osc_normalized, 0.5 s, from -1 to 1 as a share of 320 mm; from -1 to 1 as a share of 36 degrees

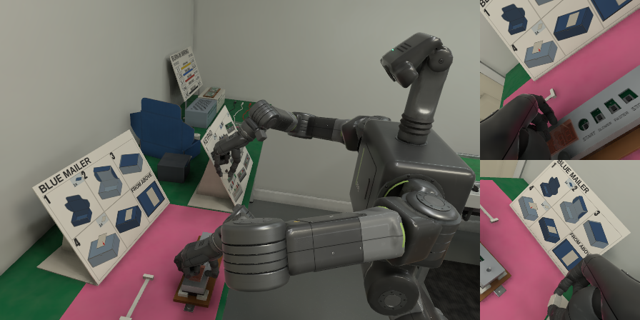R 452 -174 199, 0 0 -100, 97 24 0, 5, tips 15 32 124, 16 59 126, 6 45 63, -10 43 56, -22 42 51. L 460 112 39, 1 0 -100, -100 -3 -1, 25, tips 16 -19 106, 16 -75 107, 6 -43 71, -10 -41 60, -22 -40 55. Base. Camera 291 784 726, 11 -89 -44, -98 -16 8

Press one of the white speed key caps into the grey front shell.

[0.000, 0.000, 0.000, 0.000, 0.000, 0.000, 0.99, 0.000, 0.000, 0.000, 0.000, 0.000, 0.000, 0.000, 0.000, 0.000, 0.000, 0.000, 0.000, 0.000, 0.000, 0.000, -0.001, 0.000, 0.033, 0.000, 0.000, 0.000, 0.49, 0.000, 0.000, 0.000, -0.001, 0.005, 0.000, 0.000, 0.001, 0.008, 0.000, -0.001, 0.015, -0.001, 0.000, 0.003, 0.000, 0.000, 0.000]
